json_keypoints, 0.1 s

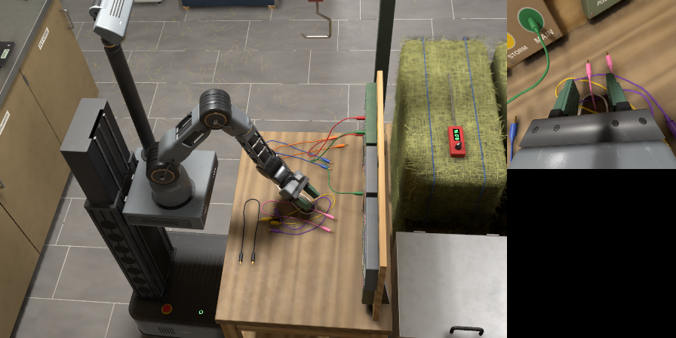R 551 4 74, 78 -35 -52, -41 -91 1, 46. Base. Camera 699 -1162 1812, -17 59 -79, 98 14 -10
{"arm": {"points": [458.3, 46.7, 136.9, 564.8, 34.1, 73.9, 538.0, -25.8, 74.5]}, "base": [0.0, 0.0, 0.000]}

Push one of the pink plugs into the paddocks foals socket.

{"arm": {"points": [463.6, 49.0, 132.1, 570.0, 36.8, 68.9, 543.2, -23.1, 69.4]}}
